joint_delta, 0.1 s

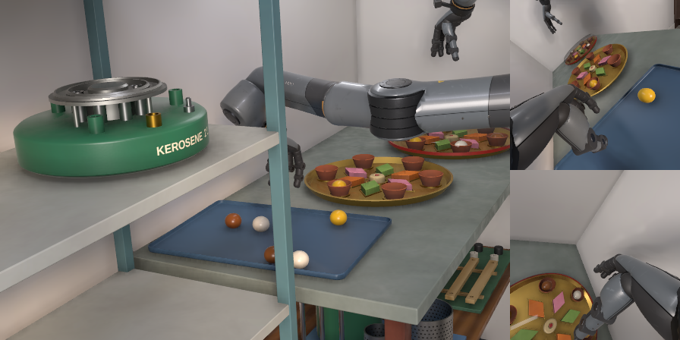R joints 68 79 -41 64 -117 83 -143, 657 -489 249, -1 1 -100, 77 -64 -2, 96, tips 17 -13 122, 29 106 123, 6 107 125, -18 107 121. L joints 72 54 -60 57 120 -82 -75, 666 265 81, 1 0 -100, -2 100 0, 28, tips 16 -16 123, 26 -76 125, 6 -44 75, -13 -40 67. Torso joints 605. Base. Camera -270 1459 568, 62 -73 -29, -77 -63 -7

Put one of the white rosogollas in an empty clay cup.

R499500500500500499500500 L497516494437511495476499t500500500i500500500m500500500r500500500
